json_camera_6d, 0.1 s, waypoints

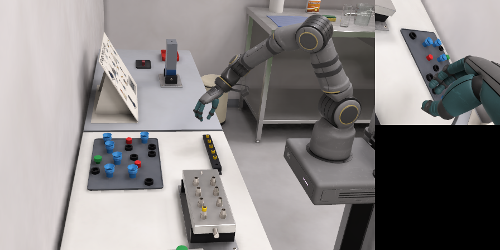R 61 -28 1542, -18 85 50, -87 10 -48, 20, tips 13 23 104, 20 56 105, 6 56 105. Base. Camera 812, 5 -89 -45
{"arm": {"position": [0.061, -0.028, 1.542], "rotation": [0.456, 0.519, -0.723, -0.872, 0.098, -0.479], "gripper": 0.020, "thumb": [0.013, 0.023, 0.104], "index": [0.020, 0.056, 0.105], "middle": [0.006, 0.056, 0.105]}, "base": [0.000, 0.000, 0.000]}

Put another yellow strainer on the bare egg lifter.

{"arm": {"position": [0.077, 0.009, 1.510], "rotation": [0.717, 0.363, -0.595, -0.692, 0.278, -0.666], "gripper": 0.021, "thumb": [0.012, 0.023, 0.104], "index": [0.020, 0.056, 0.105], "middle": [0.006, 0.056, 0.105]}, "base": [0.000, 0.000, 0.000]}
